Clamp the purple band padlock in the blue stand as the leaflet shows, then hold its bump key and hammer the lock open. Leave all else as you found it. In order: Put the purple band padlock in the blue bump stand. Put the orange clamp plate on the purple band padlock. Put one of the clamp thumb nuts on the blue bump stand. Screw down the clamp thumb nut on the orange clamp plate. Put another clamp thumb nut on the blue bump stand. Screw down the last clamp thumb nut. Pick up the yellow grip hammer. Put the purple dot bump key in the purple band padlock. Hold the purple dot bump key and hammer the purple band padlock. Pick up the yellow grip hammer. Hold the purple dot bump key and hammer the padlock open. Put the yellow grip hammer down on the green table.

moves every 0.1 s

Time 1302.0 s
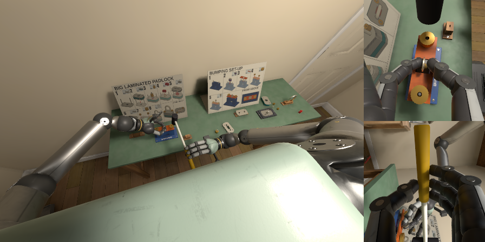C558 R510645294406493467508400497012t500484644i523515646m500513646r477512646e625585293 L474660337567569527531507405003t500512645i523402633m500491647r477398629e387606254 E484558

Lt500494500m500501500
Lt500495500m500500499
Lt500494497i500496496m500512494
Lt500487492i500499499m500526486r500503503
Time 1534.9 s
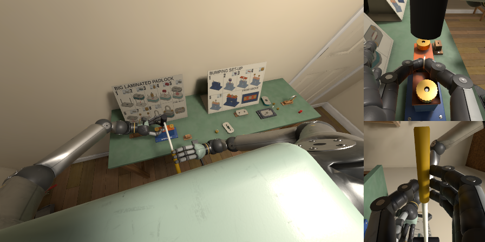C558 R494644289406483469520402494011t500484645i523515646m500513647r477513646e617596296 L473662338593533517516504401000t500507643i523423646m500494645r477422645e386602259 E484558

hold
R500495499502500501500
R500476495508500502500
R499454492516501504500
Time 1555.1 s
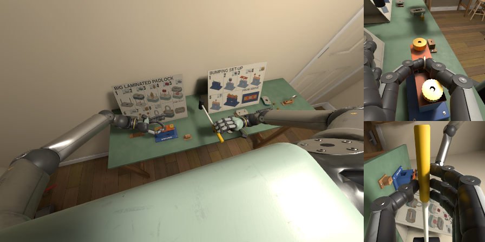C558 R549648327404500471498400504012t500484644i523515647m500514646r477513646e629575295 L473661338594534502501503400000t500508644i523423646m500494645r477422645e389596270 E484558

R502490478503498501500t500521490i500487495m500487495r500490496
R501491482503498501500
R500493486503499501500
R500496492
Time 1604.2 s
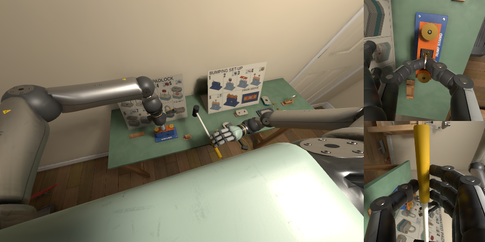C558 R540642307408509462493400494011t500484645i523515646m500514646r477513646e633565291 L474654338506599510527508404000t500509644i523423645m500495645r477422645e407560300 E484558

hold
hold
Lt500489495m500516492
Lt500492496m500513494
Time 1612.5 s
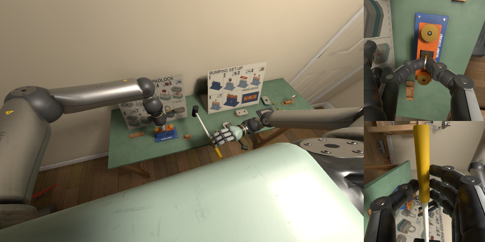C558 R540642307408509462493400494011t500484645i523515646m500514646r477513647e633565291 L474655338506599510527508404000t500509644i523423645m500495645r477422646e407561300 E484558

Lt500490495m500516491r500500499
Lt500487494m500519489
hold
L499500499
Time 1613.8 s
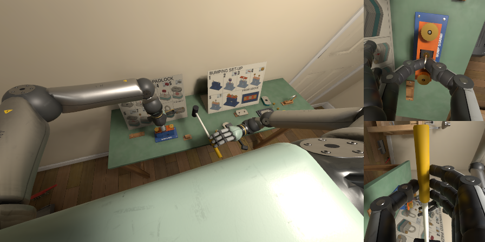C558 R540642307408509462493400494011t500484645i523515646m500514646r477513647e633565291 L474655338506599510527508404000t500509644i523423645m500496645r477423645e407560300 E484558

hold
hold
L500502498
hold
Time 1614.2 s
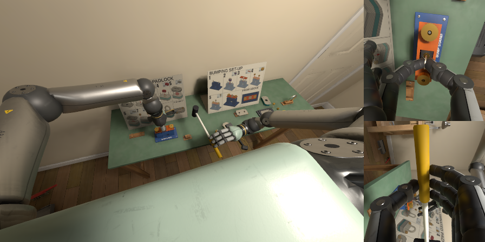C558 R540642307408509462493400494011t500484645i523515646m500514646r477513647e633565291 L474656338506599510527508404000t500509644i523423645m500496645r477423645e407560300 E484558

Rr500491496
L499501499
hold
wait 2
L499501499
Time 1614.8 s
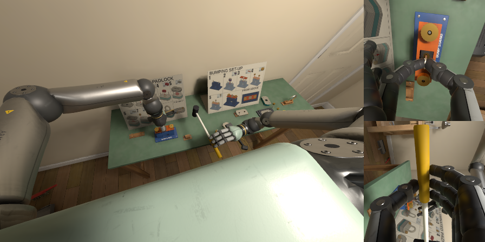C558 R540642307408509462493400494011t500484645i523515646m500514646r477513646e633565291 L474656338506599510527508404000t500509644i523423645m500496645r477423645e407561300 E484558

hold
hold
hold
hold
L500501498
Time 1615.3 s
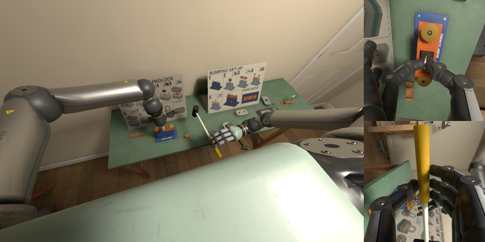C558 R540642307408509462493400494011t500484645i523515646m500514646r477513646e633565291 L474657338506599510527508404000t500509644i523423645m500496645r477423645e407561300 E484558

hold
hold
hold
L499500499
L499501499
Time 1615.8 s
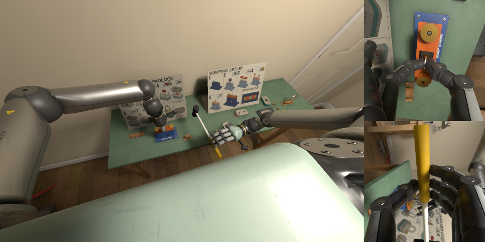C558 R540642307408509462493400494011t500484645i523515646m500514646r477513646e633565291 L474657338506599510527508404000t500509644i523423645m500496645r477423645e407561300 E484558

hold
hold
hold
L499502499
hold
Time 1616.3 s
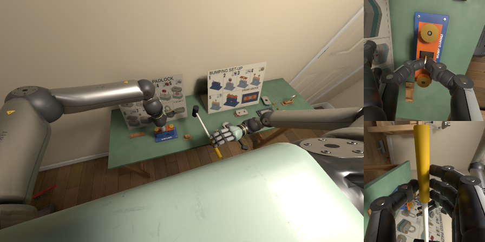C558 R540642307408509462493400494011t500484645i523515646m500514646r477513646e633565291 L474657338506599510527508404000t500509644i523423645m500496645r477423645e407561300 E484558

hold
L499502498
L499503498
hold
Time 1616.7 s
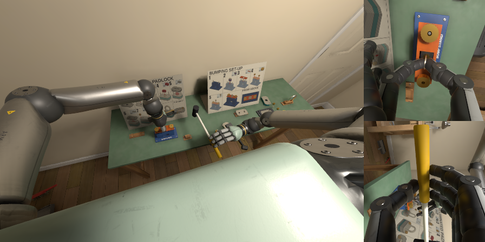C558 R540642307408509462493400494011t500484645i523515646m500514646r477513646e633565291 L474657338506599510527508404000t500508644i523423645m500496645r477423645e407561300 E484558

hold
L499503499
L499504499
hold
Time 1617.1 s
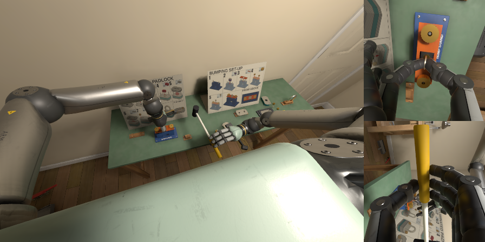C558 R540642307408509462493400494011t500484645i523515646m500514646r477513646e633565292 L474657339506599510527508404000t500508644i523423645m500496645r477423645e407562300 E484558

hold
L499502498
L499501498
hold
hold
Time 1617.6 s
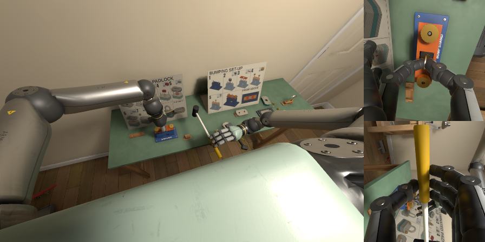C558 R540642307408509462493400494011t500484645i523515646m500514646r477513646e633565291 L474657338506599510527508404000t500508644i523423645m500496645r477423645e407561300 E484558

L498501498
hold
hold
hold
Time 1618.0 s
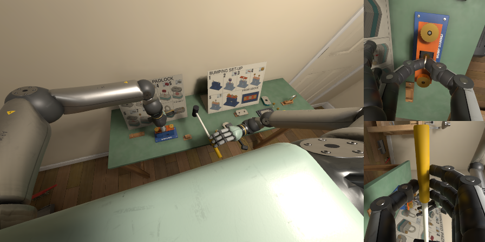C558 R540642307408509462493400494011t500484645i523515646m500514646r477513646e633565291 L474657338506599510527508404000t500508644i523423645m500496645r477423645e407561300 E484558

L498502498
L497502498
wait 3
L497501498
hold
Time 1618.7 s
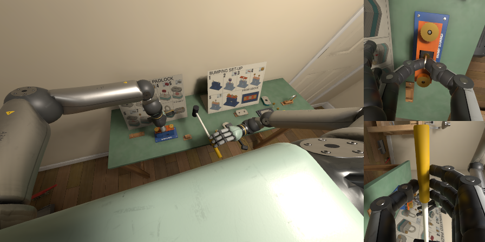C558 R540642307408509462493400494011t500484645i523515646m500514646r477513646e633565291 L473657338507599510527508404000t500508644i523423645m500496645r477423645e406561300 E484558

hold
L499502498
L500503499
hold
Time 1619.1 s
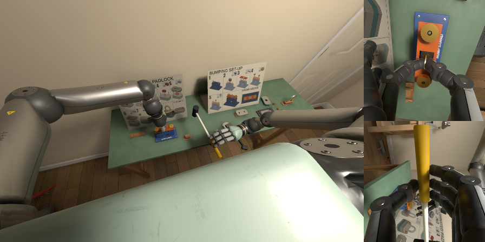C558 R540642307408509462493400494011t500484645i523515646m500514646r477513646e633565291 L474657338506599510527508404000t500508644i523423645m500496645r477423645e407562300 E484558

hold
L499503498
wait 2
L499504498
hold
L498504498
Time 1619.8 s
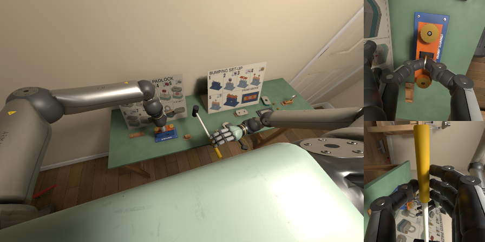C558 R540642307408509462493400494011t500484645i523515646m500514646r477513646e633565291 L474658338506599510527508404000t500508644i523423645m500496645r477423645e407562300 E484558

hold
hold
L499504498
L499505498
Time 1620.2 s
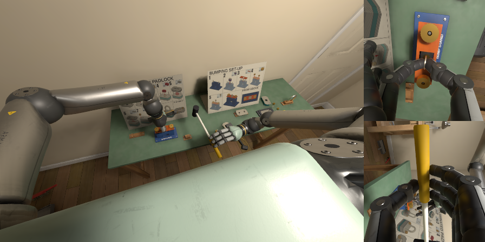C558 R540642307408509462493400494011t500484645i523515646m500514646r477513646e633565292 L474658338506599510527508404000t500508644i523423645m500496645r477423645e407562300 E484558

hold
hold
hold
hold
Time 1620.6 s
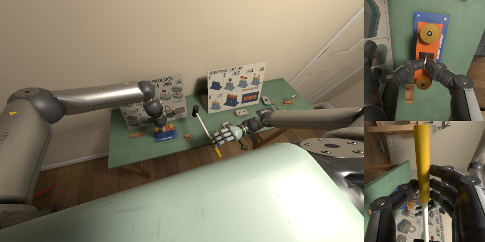C558 R540642307408509462493400494011t500484645i523515646m500514646r477513646e633565291 L474659338506599510527508404000t500508644i523423645m500496645r477423645e407562300 E484558

L499502498
hold
L499502499
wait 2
L499503498
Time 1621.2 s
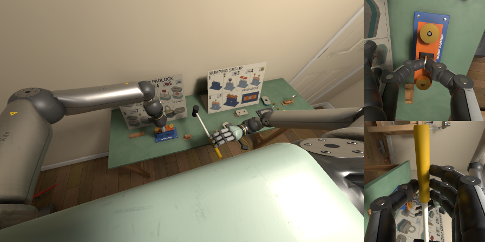C558 R540642307408509462493400494011t500484645i523515646m500514646r477513646e633565291 L474659338506599510527508404000t500508644i523423645m500496645r477423645e407563300 E484558

hold
hold
L499504499
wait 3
L499505498
hold
hold
L499506499
L499507499
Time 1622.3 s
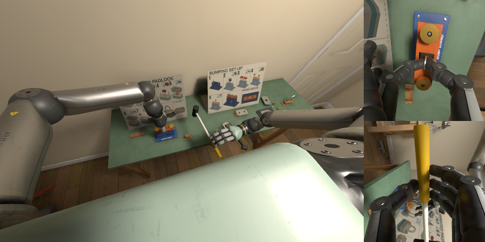C558 R540642307408509462493400494011t500484645i523515646m500514646r477513646e633565292 L474659339506599510527508404000t500508644i523423645m500496645r477423645e407563300 E484558

hold
hold
hold
L499508498
hold
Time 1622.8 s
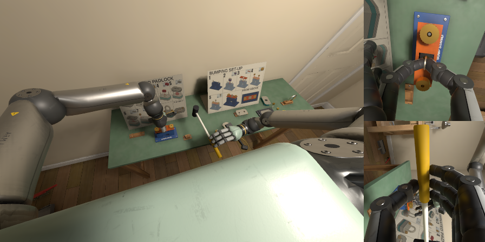C558 R540642307408509462493400494011t500484645i523515646m500514646r477513646e633565292 L474660339506599510527508404000t500508643i523423645m500495645r477423645e407563300 E484558

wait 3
L498507499
hold
hold
L499506499
L499504499
L499502499
L499501499
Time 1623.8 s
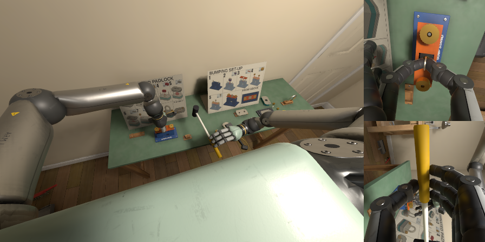C558 R540642307408509462493400494011t500484645i523515646m500514646r477513646e633565292 L474660338506599510527508404000t500508643i523423645m500496645r477423645e408563300 E484558

hold
hold
Lt500490495m500515492
Lt500500499m500501500
Lt500501500m500499500
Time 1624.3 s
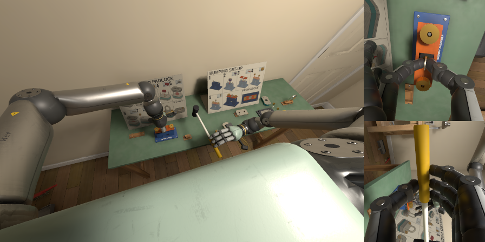C558 R540642307408509462493400494011t500484645i523515646m500514646r477513646e633565291 L474660338506599510527508404000t500510644i523423645m500494645r477423645e407563300 E484558

hold
Lt500501500
Li500498499m500499500r500498499
Lt500505500i500497499m500494500r500497499
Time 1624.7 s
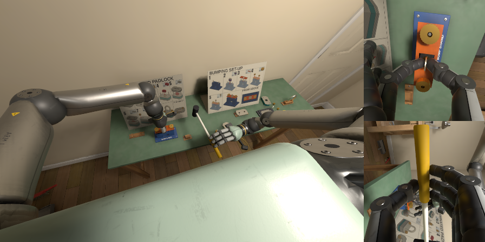C558 R540642307408509462493400494011t500484645i523515646m500514646r477513646e633565291 L474660338506599510527508404001t500512644i523422645m500493645r477422644e408563300 E484558

Lt500510500i500487493m500489500r500488494
Lt500512501i500484490m500490501r500486492
Lt500512501i500483489r500486492
Lt500512502i500487491r500489492
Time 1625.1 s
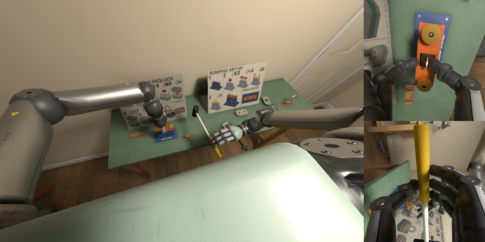C558 R540642307408509462493400494011t500484645i523515646m500514646r477513646e633565291 L474660338506599510527508404017t500518643i523404635m500483646r477406636e408563300 E484558

Lt500511503i500492493r500490493
Lt500509503
Lt500499501i500497497r500495496
Ri500488496r500490496 Lt500494500
